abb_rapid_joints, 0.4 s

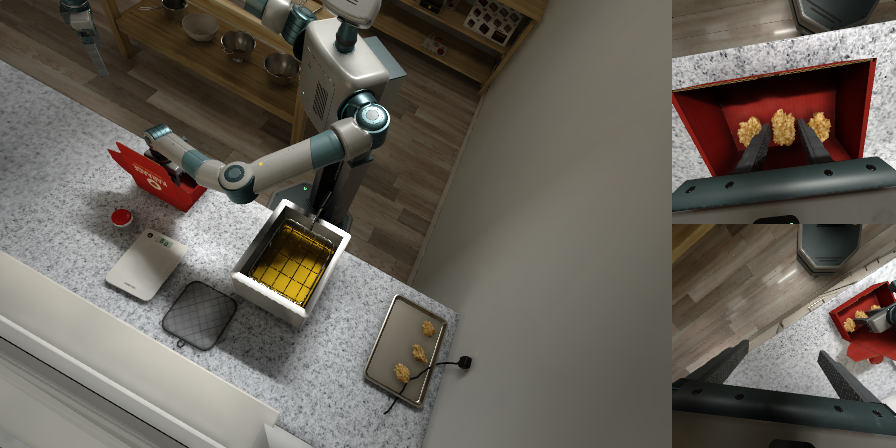R joints 111 44 -104 71 -77 95 -146, 705 -406 337, 0 0 -100, 15 99 0, 128. L joints 76 1 -97 69 -108 80 -76, 668 -63 21, 11 8 -99, -55 84 0, 50. Torso joints 851. Base. Camera 677 741 1214, -38 -30 -87, -85 49 20
T_ROB_R: MoveAbsJ [110.5,44.5,-104.5,71.0,-76.8,94.5,-146.2], vmax, fine, tool0;
T_ROB_R: g_MoveTo 128.0;
T_ROB_L: MoveAbsJ [76.4,1.1,-96.6,68.6,-108.4,80.5,-76.2], vmax, fine, tool0;
T_ROB_L: g_MoveTo 49.7;
Set_torso [851.4];
Set_base [0.0,0.0,0.0];

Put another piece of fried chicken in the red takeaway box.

T_ROB_R: MoveAbsJ [110.5,44.4,-104.5,71.1,-76.8,94.5,-146.2], vmax, fine, tool0;
T_ROB_L: MoveAbsJ [83.0,4.4,-93.4,78.3,-103.8,87.1,-71.4], vmax, fine, tool0;
Set_base [0.1,0.0,0.0];
